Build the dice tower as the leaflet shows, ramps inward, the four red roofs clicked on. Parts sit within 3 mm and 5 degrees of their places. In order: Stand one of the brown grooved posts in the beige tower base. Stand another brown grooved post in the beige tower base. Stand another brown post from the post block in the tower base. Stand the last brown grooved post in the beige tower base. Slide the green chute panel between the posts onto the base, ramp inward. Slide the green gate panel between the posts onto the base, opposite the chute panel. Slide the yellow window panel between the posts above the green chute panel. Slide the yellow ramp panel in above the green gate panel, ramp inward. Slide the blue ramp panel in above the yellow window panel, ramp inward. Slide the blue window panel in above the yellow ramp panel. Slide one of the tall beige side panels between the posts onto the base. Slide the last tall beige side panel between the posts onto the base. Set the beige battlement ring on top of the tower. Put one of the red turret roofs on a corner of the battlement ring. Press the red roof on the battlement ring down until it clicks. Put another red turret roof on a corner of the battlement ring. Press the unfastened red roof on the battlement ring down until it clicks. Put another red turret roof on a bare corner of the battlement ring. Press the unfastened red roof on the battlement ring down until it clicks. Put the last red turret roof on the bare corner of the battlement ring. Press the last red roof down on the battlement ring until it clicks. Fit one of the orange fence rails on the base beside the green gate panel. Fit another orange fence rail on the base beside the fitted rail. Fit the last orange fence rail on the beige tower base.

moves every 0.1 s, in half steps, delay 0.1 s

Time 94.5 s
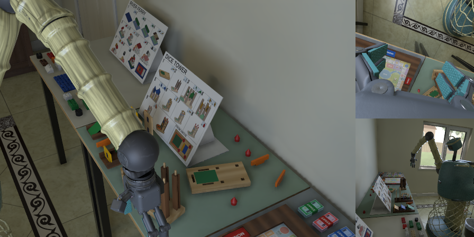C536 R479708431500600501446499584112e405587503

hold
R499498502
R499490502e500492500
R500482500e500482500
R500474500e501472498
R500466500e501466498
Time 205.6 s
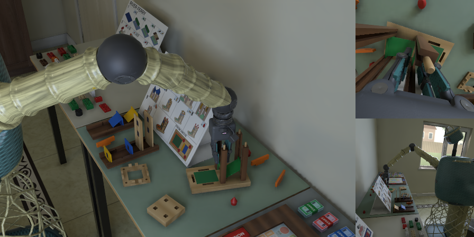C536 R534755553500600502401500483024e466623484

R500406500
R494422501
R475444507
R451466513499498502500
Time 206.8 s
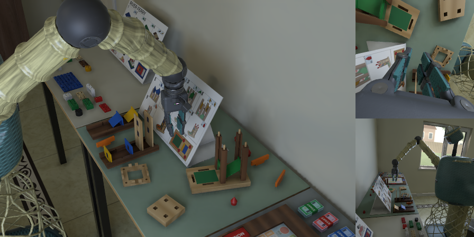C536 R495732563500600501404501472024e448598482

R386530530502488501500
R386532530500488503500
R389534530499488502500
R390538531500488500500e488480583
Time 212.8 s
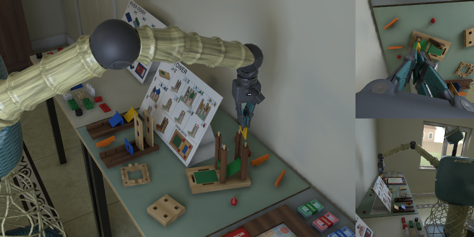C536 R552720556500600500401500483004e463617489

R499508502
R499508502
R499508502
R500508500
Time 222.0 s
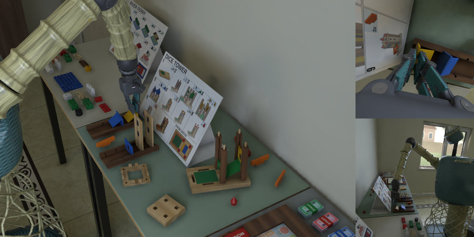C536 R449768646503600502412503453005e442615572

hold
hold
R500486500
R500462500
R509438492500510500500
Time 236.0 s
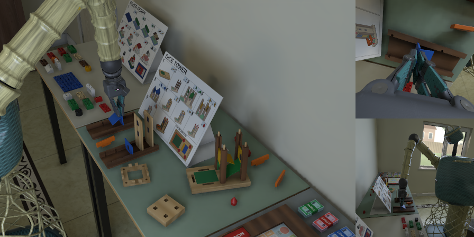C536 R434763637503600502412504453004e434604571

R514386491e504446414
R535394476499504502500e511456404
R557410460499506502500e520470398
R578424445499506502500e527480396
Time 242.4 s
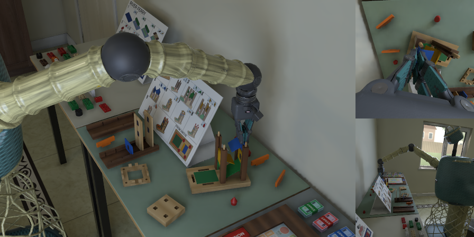C536 R552738556499600499402499482004e468626490

R499498502
hold
R499498502500500500518
hold
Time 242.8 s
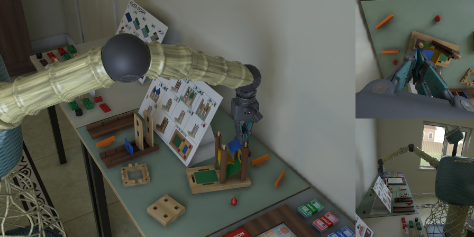C536 R552738556500600499402500482004e468626489

hold
hold
R500496500
R500476500
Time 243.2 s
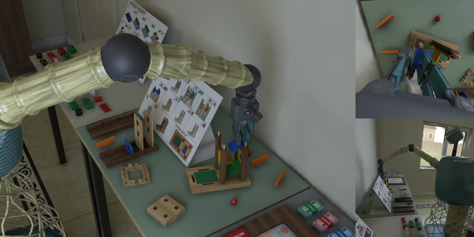C536 R552738556500600499402500482024e468626489

R495456496
R479450477
R456458455500498500500
R424468451500494500500
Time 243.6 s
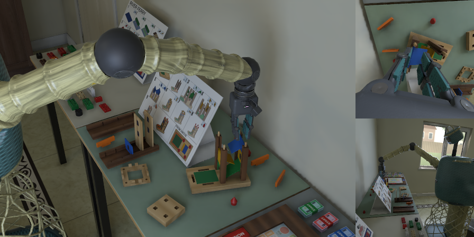C536 R550731554500600499402500482024e465622486

R397478461500492500500e449450425
R381490482500492500500e449454435
R374500499500490500500e453458453
R376510510500490500500e460462470
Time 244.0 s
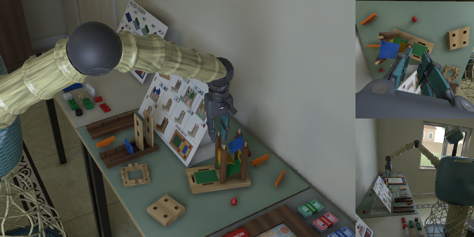C536 R526726545501600500403501476024e455611471

R377518519500490500500e467464488
R377524526500490500500e474468501
R379526533500490500500e481472513
R383532538500488500500
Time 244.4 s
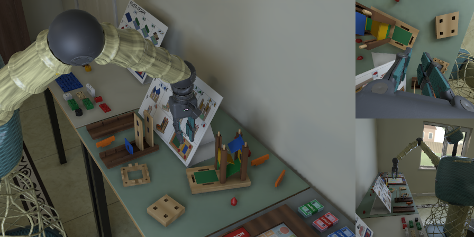C536 R499730550503600500405503469024e447602467

R388536541502488501500
R391538546502490501500
R392540552500490500500e502478571
R396544557500490500500
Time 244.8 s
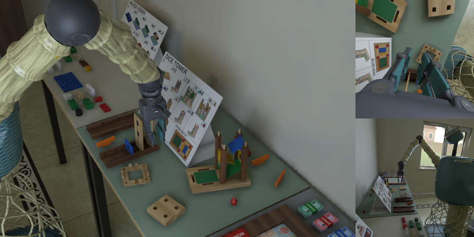C536 R475738559504600501408504461024e444596477

R402550562502490501500
R411554571503490500500
R421558576503490500500e510502642
R440562585502490501500e514520639
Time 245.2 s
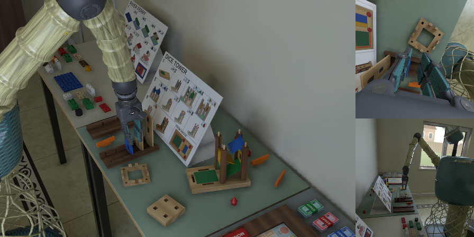C536 R454749573505600502411505454024e445591502

R460562585502492501500e514532632
R483554567e512534598
R499540542503498500500e513528559
R503520520
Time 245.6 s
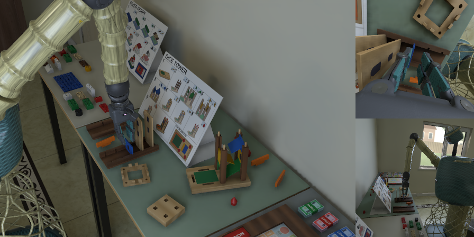C536 R447762588504600502413504450024e447597530

hold
R500500503
hold
hold
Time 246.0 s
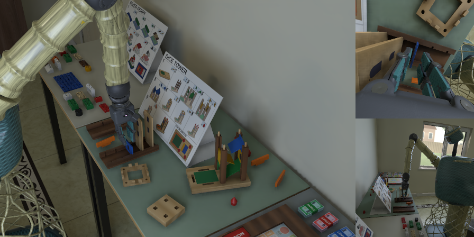C536 R447763590504600503414505450024e448599533

hold
R501500498
R502500497
hold
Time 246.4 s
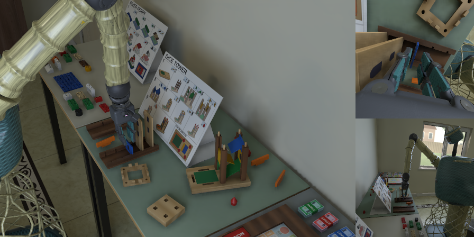C536 R447763590504600503414505450024e448599534

hold
hold
R500510503498500503500
R502520504496500505500
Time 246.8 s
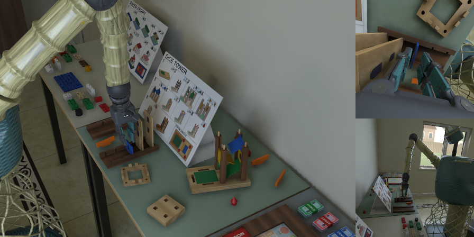C536 R447764590504600503414505450024e449599533

R502524504
R500518503
R499508502
hold
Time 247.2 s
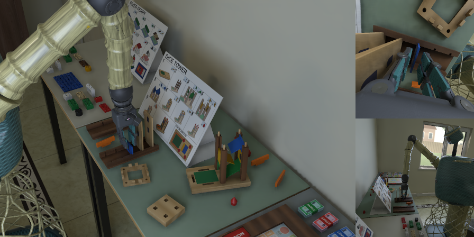C536 R448768590502600501414502450024e452603535

hold
hold
hold
hold
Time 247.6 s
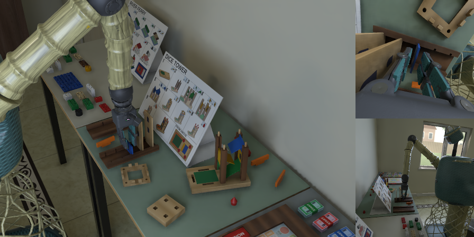C536 R448768590502600501414503450024e452603535

R500500500500502500476
hold
hold
hold
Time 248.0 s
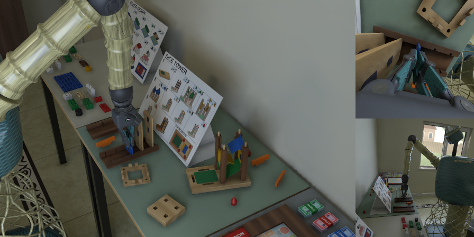C536 R448768590502600501413502451004e451603535

R500486500
R500462500
R502442487e491472434
R506434462500502500500e489468410
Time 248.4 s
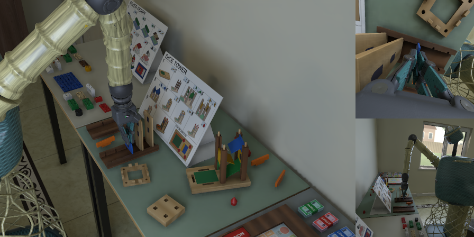C536 R448763590502600501413503451004e451601532

R523432442499506502500e488470384
R551428431499508502500e489478363
R572430429499510502500e492492355
R587434432499512502500e491502367
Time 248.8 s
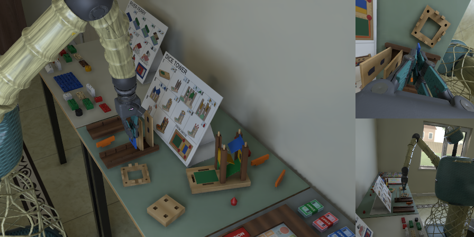C536 R454749579502600501411502454004e448595507

R598440438497512500500e490508386
R603446442497514500500e490512406
R606450447498514499500e493514425
R610452449498514499500e496516438
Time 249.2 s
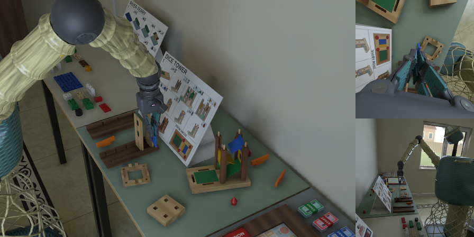C536 R477734563501600501407501463004e446596480

R614454453498514499500
R616456457498512499500
R619460463498512499500
R621464467500512500500e522528494
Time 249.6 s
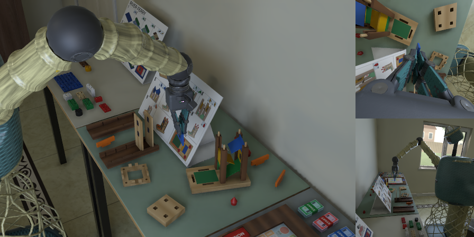C536 R502724553500600501404501473004e446601469

R623468479500512500500e528532509
R619476493498512499500e535530531
R596490508498508499500e535526541
R561506522498504499500e529520541
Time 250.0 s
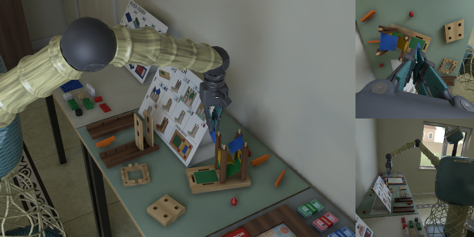C536 R528718549499600501402499481004e452607470

R529512521e517512530
R509506512500502497500e508504513
hold
hold
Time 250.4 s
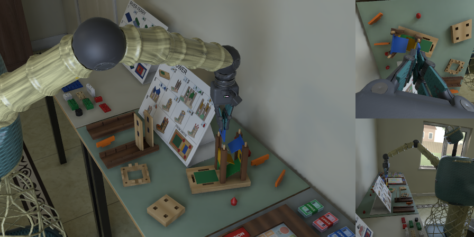C536 R534719552500600500401500483004e456611476

hold
hold
R499500502
R498500503
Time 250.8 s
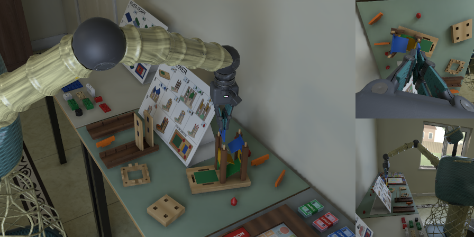C536 R534719552500600500401500483004e456610476

hold
hold
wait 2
R497502500
R498504499
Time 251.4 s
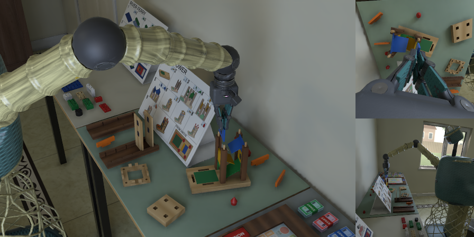C536 R534719553500600500401500483004e456610476

R500504500
R500506500
R499508502
R499508502
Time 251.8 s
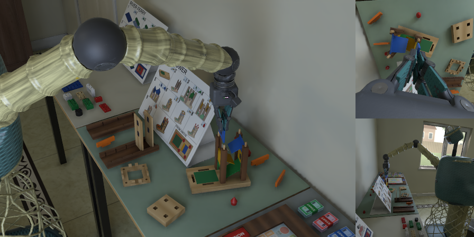C536 R534721552500600500401500483004e457611476

R500508500
R498508499
R498508499
R499508502
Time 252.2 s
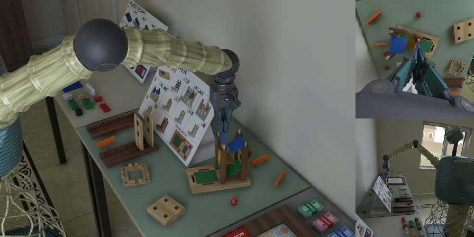C536 R534723552500600500401500483004e457612477

R499508502
R500510500
R500510500
R499508502501500498500
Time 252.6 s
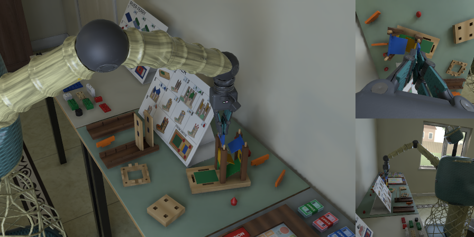C536 R534725552500600500401500483004e458612477

R499508502
R499508502
hold
R500502500
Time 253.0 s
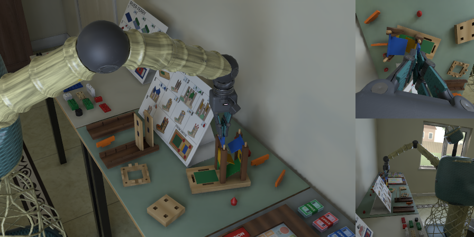C536 R534727552501600501401501483004e458613477

R498500499
hold
hold
hold
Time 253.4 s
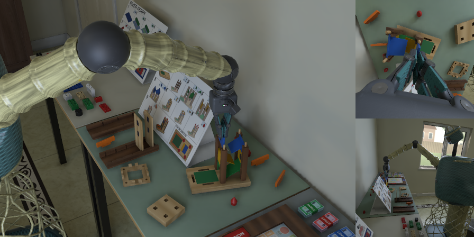C536 R534727552501600501401501483004e458613477

R499522502
R499546502
R500552500
R500540500e513522502
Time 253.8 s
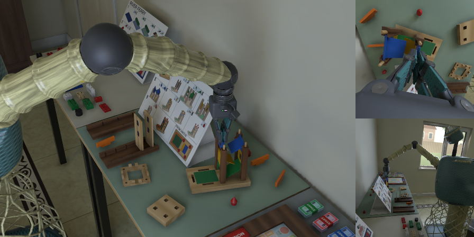C536 R534734552500600501401501483004e460615479

R499522502
hold
R499498502
hold
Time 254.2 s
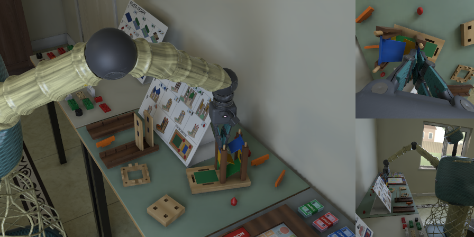C536 R534738552501600501401501483004e462618479

hold
hold
R499498502500500500518
hold
hold
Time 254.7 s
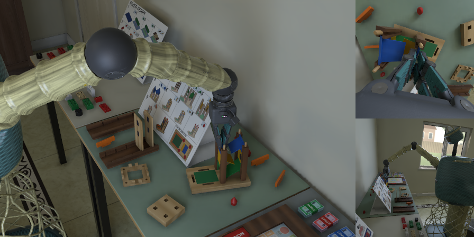C536 R534738552501600501401501483015e462618479

hold
R500486500
R500464500
R486456509500498500500
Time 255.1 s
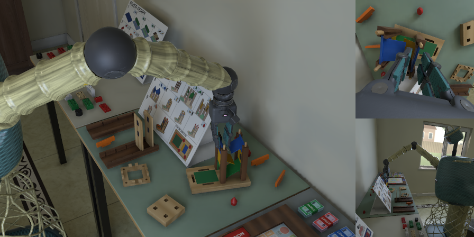C536 R534736552501600501401501483024e461617479

R461468523500496500500
R434482539499494502500
R415490551499492502500e482470514
R402496559499488502500e483470520
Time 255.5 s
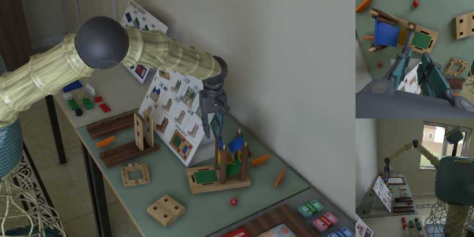C536 R523730558500600501402500479024e457611479

R398500561499486502500e485470527
R398502561500484503500
R397504563500484503500
R396506560500484503500
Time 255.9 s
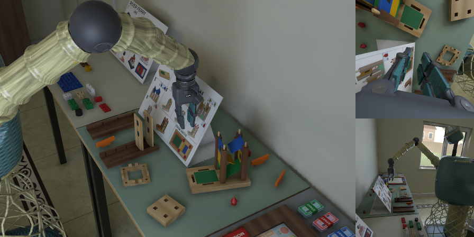C536 R501730572500600500405500469024e454604485

R398508561499484502500e491480546
R398508561499484502500
R399510560499486504500
R402512559500486503500
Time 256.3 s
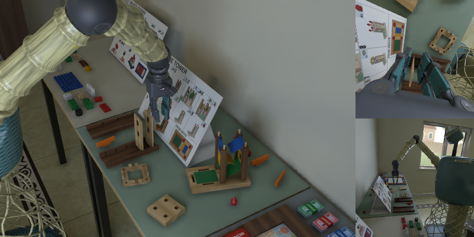C536 R478732585499600499410499457024e451598496

R406516557500488503500
R424520546500490503500
R454524528e504506538
R481520513502498501500e509510519
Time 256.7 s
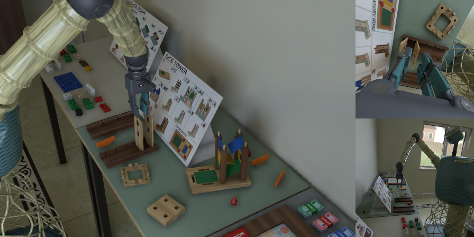C536 R461735595498600498413497451024e448595510

R496510502e505508504
hold
hold
R499500502
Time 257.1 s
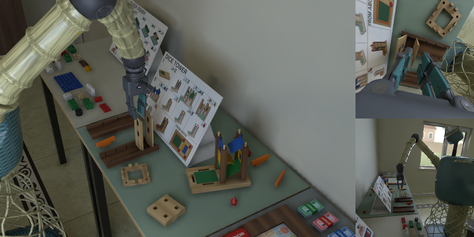C536 R458738597498600499414497450024e449596513

R500508500
R500518500
R500524500500502500500
R499522502
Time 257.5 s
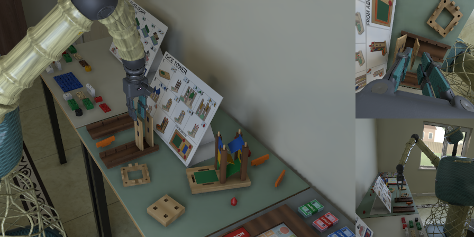C536 R458740597497600499414497450024e450597514

R499514502500502500500
hold
R500500500
hold
hold
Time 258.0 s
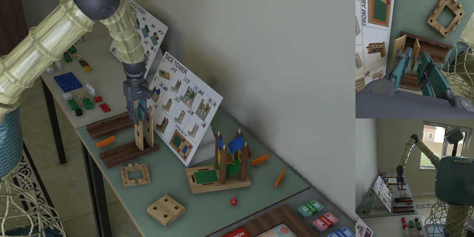C536 R458743597497600499413497451024e450598516

R500500500498500499476
hold
R499498502500500500500
hold
R500500500
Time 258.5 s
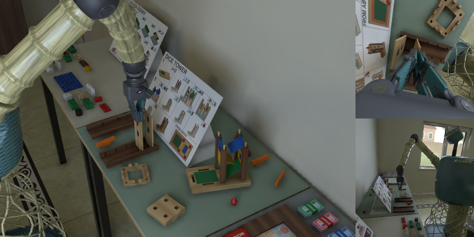C536 R458743597498600498413497451005e450598517

hold
R500486500
R500462500
R504438491500496500500e487482451
